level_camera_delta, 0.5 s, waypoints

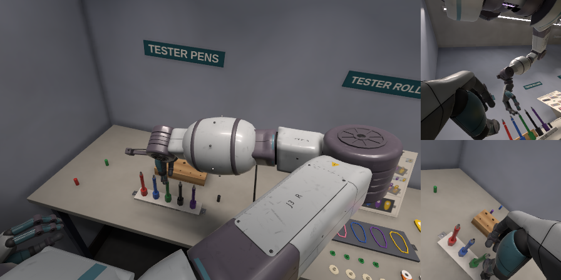R -120 591 539, 0 99 -10, 1 10 99, 25, tips 21 35 153, 34 81 154, 9 81 154. L -418 632 324, 74 26 62, -20 97 -17, 30, tips 22 -33 154, 30 -83 155, 6 -84 154. Base. Camera 1598, 5 60 80, 100 -8 0

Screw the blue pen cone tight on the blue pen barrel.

R491485503499415500501t500500500i500500500m499500500 L501500500500500500501t500500500i500500500m500500500 B500499500
